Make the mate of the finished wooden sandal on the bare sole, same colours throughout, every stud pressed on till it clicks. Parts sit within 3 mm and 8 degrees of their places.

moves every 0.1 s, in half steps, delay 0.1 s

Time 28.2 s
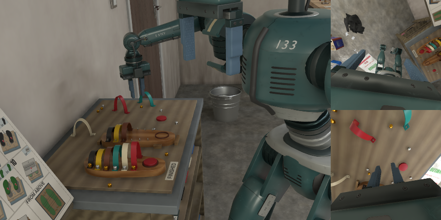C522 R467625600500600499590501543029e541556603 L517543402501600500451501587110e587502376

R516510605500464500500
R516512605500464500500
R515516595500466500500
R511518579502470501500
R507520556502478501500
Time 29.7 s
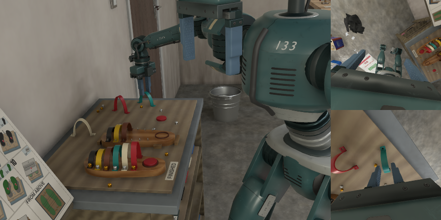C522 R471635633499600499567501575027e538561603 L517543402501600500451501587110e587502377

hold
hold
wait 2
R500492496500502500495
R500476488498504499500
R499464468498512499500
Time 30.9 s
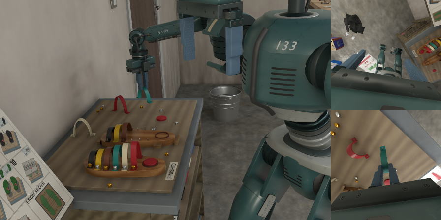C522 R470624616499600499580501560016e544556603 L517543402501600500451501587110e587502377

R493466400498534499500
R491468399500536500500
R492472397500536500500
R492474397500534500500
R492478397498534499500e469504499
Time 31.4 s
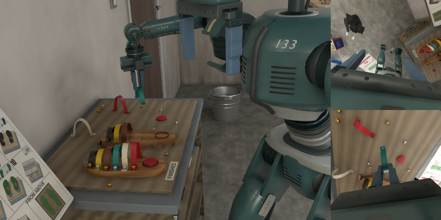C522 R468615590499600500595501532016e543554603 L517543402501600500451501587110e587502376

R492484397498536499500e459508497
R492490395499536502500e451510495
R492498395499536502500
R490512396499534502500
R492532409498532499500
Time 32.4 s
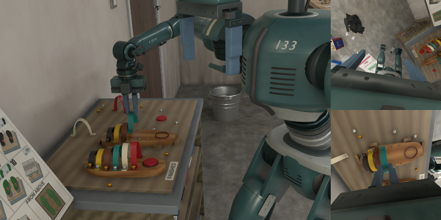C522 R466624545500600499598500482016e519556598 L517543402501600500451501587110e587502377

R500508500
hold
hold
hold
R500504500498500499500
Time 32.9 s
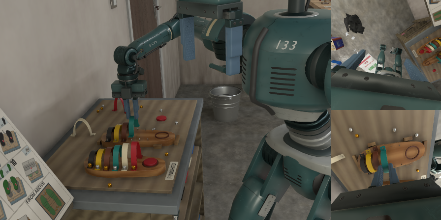C522 R466625545499600498598500482016e519556598 L517543402501600500451501587110e587502377

R502508501
R502508501
R500506500
R498508499499500502500
R499510502
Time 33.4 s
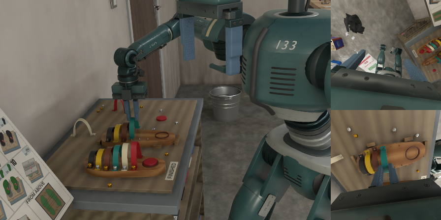C522 R466627545499600497598500482016e519556598 L517543402501600500451501587110e587502377

R501512503
R500510500
R499506497
hold
hold
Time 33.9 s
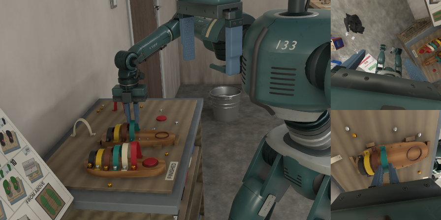C522 R466629545499600497598500482016e518556598 L517543402501600500451501587110e587502377

R500500500500500500510
R500500500500500500507
hold
hold
R502498501
R502484504
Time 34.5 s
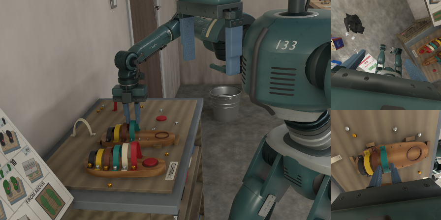C522 R466629545499600497598500482023e518556598 L517543402501600500451501587110e587502377

R505468508
R514468519
R528480534e550498515
R543506551e567490517
R550530563501500498500e574482514
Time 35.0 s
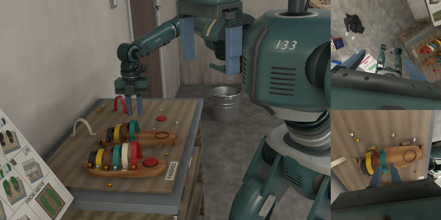C522 R469624549499600498598501482023e525555600 L517543402501600500451501587110e587502376

R553550565e564480508
R546560558e552484505
R533564540e523486501
R522564526e504500500
R507548512
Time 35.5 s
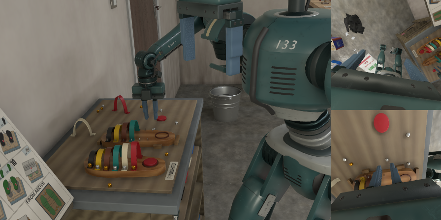C522 R482638565500600498598500482023e539551602 L517543402501600500451501587110e587502376

R500536504
R500528500
R500522500
R500514500
hold
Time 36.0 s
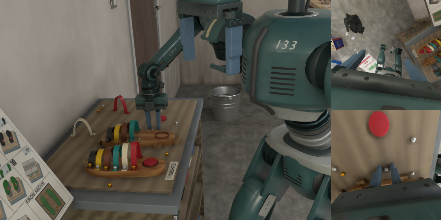C522 R482647565500600498598500482023e536552602 L517543402501600500451501587110e587502376

hold
hold
R500498500500500500477
hold
R500500500
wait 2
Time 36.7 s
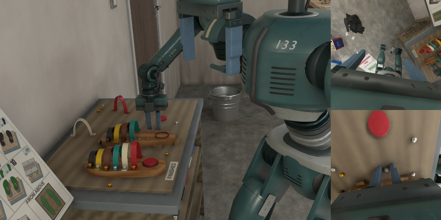C522 R482647565500600498598500482023e536552602 L517543402501600500451501587110e587502376

hold
hold
hold
R498492499
R497476498
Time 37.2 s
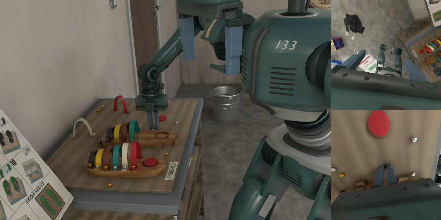C522 R482647565500600498598500482010e536552602 L517543402501600500451501587110e587502376

R485460490
R468450479
R453458472
R446472470
R452490471
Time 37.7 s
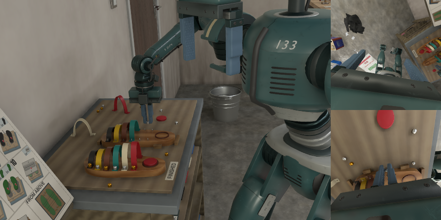C522 R474637561500600498598500482010e531553601 L517543402501600500451501587110e587502376

R465506480
R480512490
hold
hold
hold
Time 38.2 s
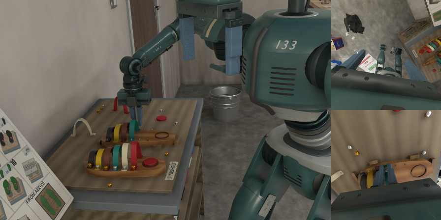C522 R468637557500600498598500482010e525555600 L517543402501600500451501587110e587502376

R500500500
hold
R500504500
R500508500
R500508500e500508500
R502508501
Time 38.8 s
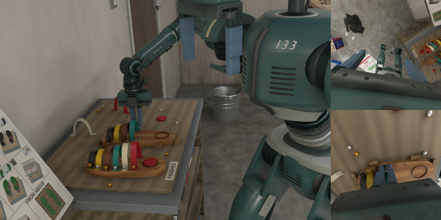C522 R468638557500600498598500482010e524555600 L517543402501600500451501587110e587502376

R503508499
R500508500
R500516500
R499520502
R500518500
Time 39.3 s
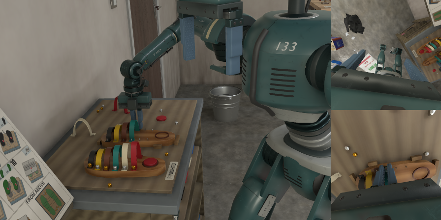C522 R468641557499600498598500482010e524556600 L518543402501600500451501587110e587503377

hold
hold
hold
R499510502
R500506500
R500504500
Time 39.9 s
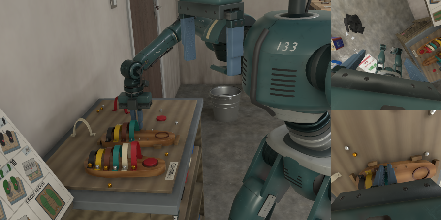C522 R468641557500600498598500482010e524556600 L518543402501600500451501587110e587503377

R500502500502502501510
R500502500502502501504
R500502500500500500500
hold
R499496502
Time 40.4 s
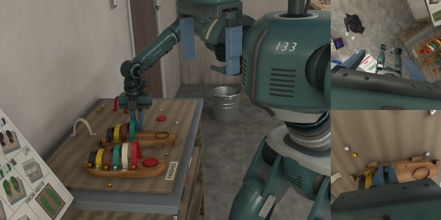C522 R468641557500600498598500481014e524555600 L517543402501600500451501587110e587503377

R498484503
R498472511
R498470532
R499474557500500500508
R499484580e546494510
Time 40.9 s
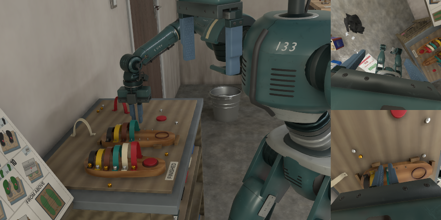C522 R468635564499600498598500481017e529554601 L517543402501600500451501587110e587503377

R501492595e541496507
R501500603e533496504
R501506603e527498503
R499506602e518500502
R499508602e509500501
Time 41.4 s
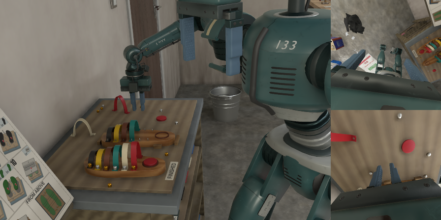C522 R467635590499600498598501481022e538553602 L517543402501600500451501587110e587502376

R499512602e502508501
R498514599
R498516599
R500518593
R498522577
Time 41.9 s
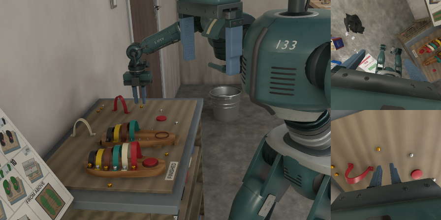C522 R466638615499600499598501481022e537555603 L517543402501600500451501587110e587502376

R498524558
R499526535
R499526516
R498524503
R499522502
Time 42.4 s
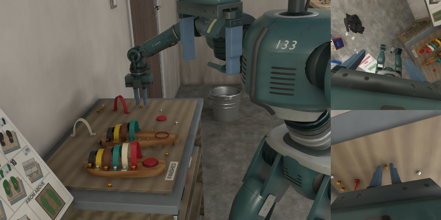C522 R466645626499600499598501481022e531557602 L517543402501600500451501587110e587502376

R499514502
hold
hold
hold
R501500498500500500478
hold
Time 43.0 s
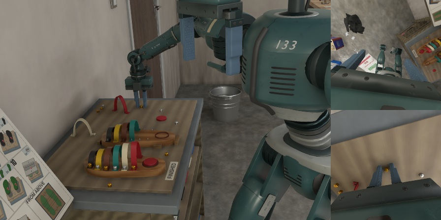C522 R466647626499600499598501481022e530558602 L517543402501600500451501587110e587502376

R500500500
hold
hold
hold
R498496492
R498488477e512500503
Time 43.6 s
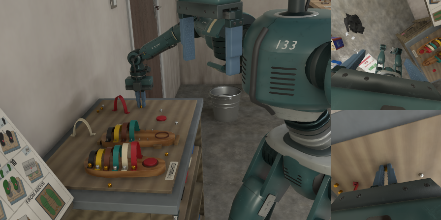C522 R466647626499600499598501481010e530558602 L517543402501600500451501587110e587502376

R498480456
R496478433
R493480415
R493482407
R492482402e504496500
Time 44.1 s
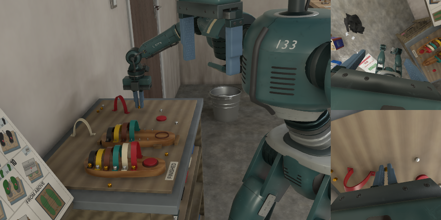C522 R465643612498600499598501481010e534556602 L517543402501600500451501587110e587502376

R492484402
R491484399
R493486400
R491488399
R490490401e470508495
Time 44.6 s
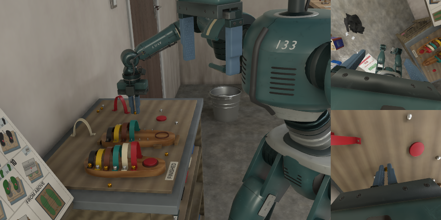C522 R463638585499600499598501481010e532554602 L517543402501600500451501587110e587502377

R491492406e468512494
R492496416e467510493
R496502436e469506492
R496506455e475504494
R497506475e483508496
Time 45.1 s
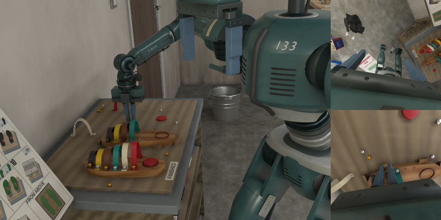C522 R462637561499600499598500481010e522556600 L517543402501600500451501587110e587503377

Re492506497
R499500497
hold
hold
R500504500
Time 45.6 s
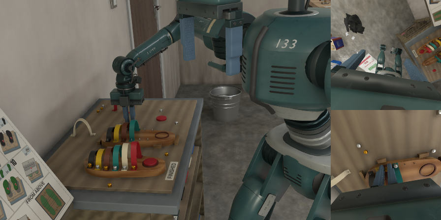C522 R461637559499600498598500481010e521557599 L517543402501600500451501587110e587502376

R500508500
R500510500
R500508500
R500508500
R500510500
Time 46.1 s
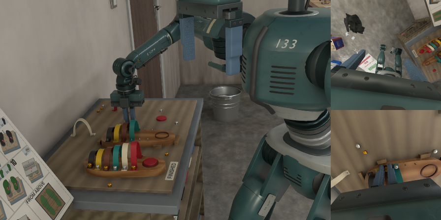C522 R461639559499600498598500481010e520557599 L517543402501600500451501587110e587502376

R500516500
R500520500
R500518500
hold
hold
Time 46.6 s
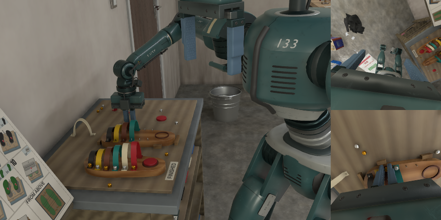C522 R461641559499600498598501481010e520557599 L518543402500600500451500587110e587502376

R500510500
R500506500
R500502500
R500502500500500500510
R500502500500500500504
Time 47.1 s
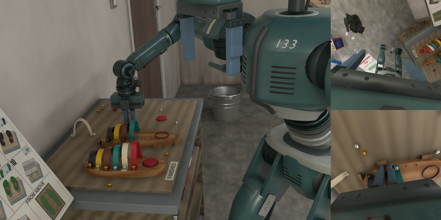C522 R461641559499600498598500481015e520557599 L517543402501600500451501587110e587502376

R500498500
R499482502
R496468507
R485470524
R474482545500500500508
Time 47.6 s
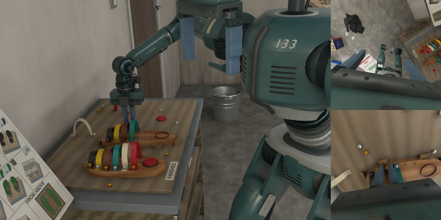C522 R460636561499600498598501482014e522557599 L517543402501600500451501587110e587502376

R462502566
R456520579
R459530571
R467530555
R481530533
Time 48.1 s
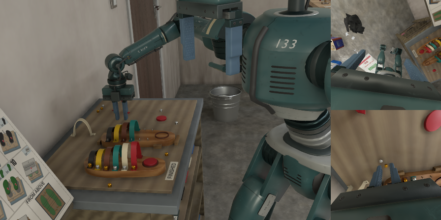C522 R450640578499600498598500481022e518557598 L517543402501600500451501587110e587502376

R493530515
R498528503
R500524500
R500514500
hold
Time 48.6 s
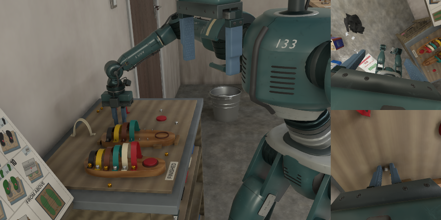C522 R449647580499600498598501481022e515558597 L517543402501600500451501587110e587502376

hold
hold
R500500500500500500478
hold
hold
hold
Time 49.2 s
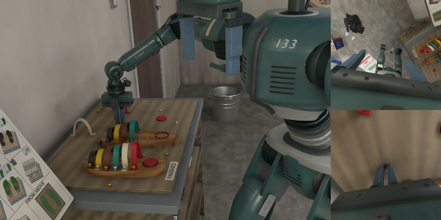C522 R449647580499600498598501481010e515558597 L517543402501600500451501587110e587502376

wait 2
R499490497
R503472492e513504506
R507456474
R513450447
R518458428
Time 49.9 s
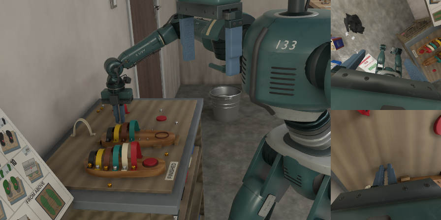C522 R450640576499600498598501481010e518558598 L517543402501600500451501587110e587502377

R520474420
R518494431
R513508454
R507512474
hold
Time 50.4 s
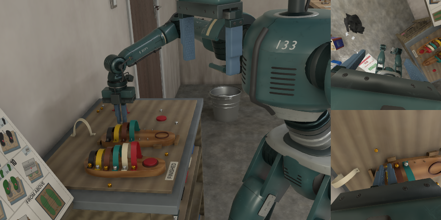C522 R454637560499600498598501481010e516558597 L517543402501600500451501587110e587502377

R501502498
R500500500
hold
R500502500
R500506500
R500508500
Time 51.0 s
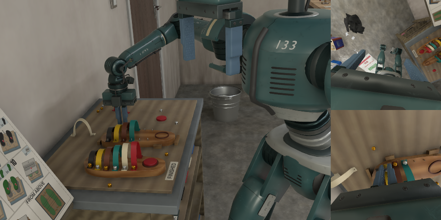C522 R454637559499600498598500481010e516558597 L517543402501600500451501587110e587502377

R500508500
R500508500
R500508500
R500512500
R499520502
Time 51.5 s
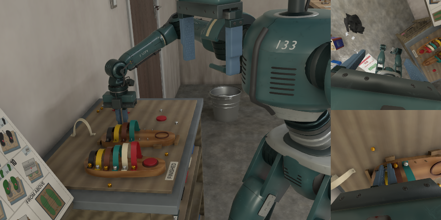C522 R454640559499600498598500481010e515558597 L517543402501600500451501587110e587502376

R499520502
hold
R500518500501498498500
hold
hold
